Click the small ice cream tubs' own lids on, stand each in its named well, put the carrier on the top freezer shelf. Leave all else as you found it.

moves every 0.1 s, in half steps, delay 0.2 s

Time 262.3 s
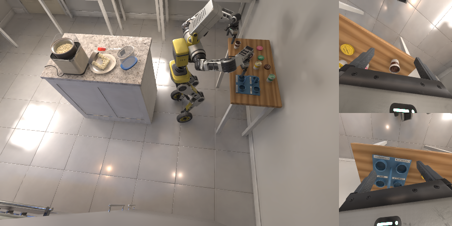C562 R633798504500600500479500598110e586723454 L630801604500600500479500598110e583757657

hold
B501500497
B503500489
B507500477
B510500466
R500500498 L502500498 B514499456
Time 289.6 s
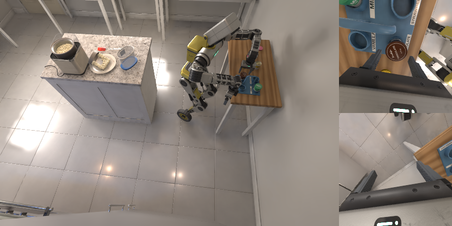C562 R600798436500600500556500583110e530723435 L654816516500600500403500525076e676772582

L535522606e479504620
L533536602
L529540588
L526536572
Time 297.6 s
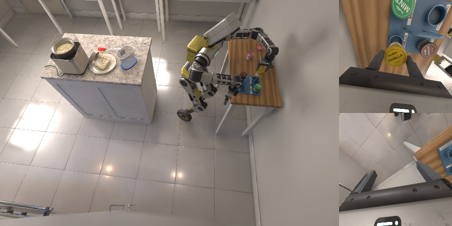C562 R600798436500600500556500583110e530723435 L683804508500600500403500525060e676766578

hold
hold
hold
L500512502
L498526502
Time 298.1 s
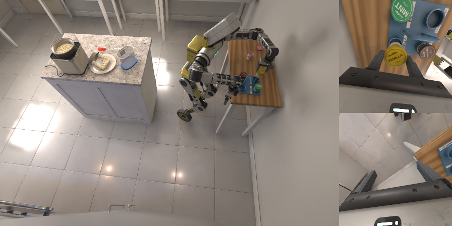C562 R600798436500600500556500583110e530723435 L683804506500600500403500524060e675765576

L500542504
L500554504
L500554502
L500544500
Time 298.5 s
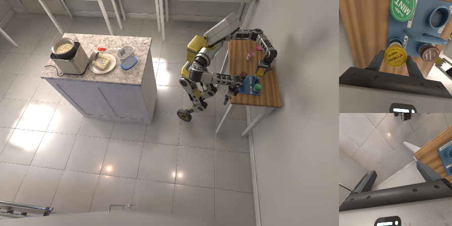C562 R600798436500600500556500583110e530723435 L683811507500600500403500524060e676768577

L500532500
L498524500
L500516500
L500512500500500500515
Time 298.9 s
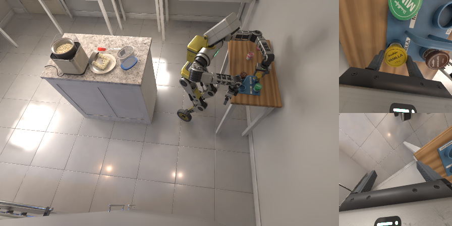C562 R600798436500600500556500583110e530723435 L683820507500600500403500525060e676773578

hold
hold
hold
hold
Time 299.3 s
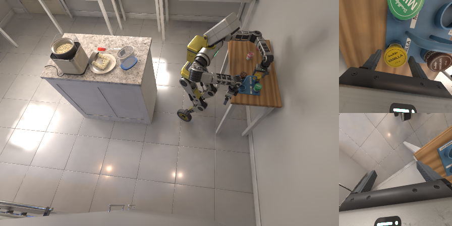C562 R600798436500600500556500583110e530723435 L683822507500600500403500525075e676774578

hold
L502488502
L504476508
L510472532
L520476562
L531482588
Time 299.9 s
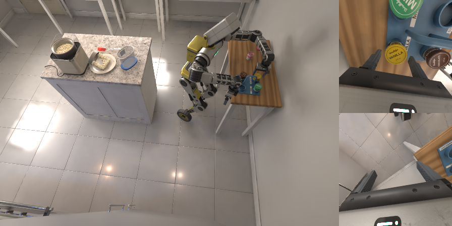C562 R600798436500600500556500583110e530723435 L683820508500600500403500524075e676773579

L535490602
L537496608
L537500610
L537502610
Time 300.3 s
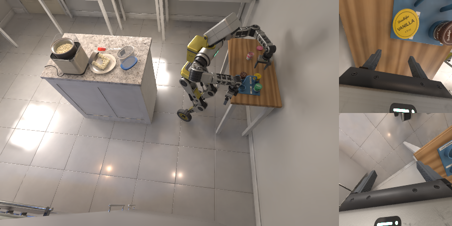C562 R600798436500600500556500583110e530723435 L690815528500600500403500525075e675772595

L537502608500500500505e469494584
L537504608e465492576
L537506608
L537508608
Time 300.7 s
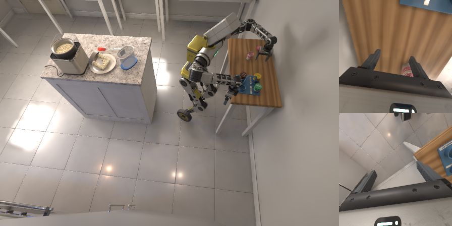C562 R600798436500600500556500583110e530723435 L698816552500600499403500525080e669771615

L537510608
L535512608
L535516608
L535522608
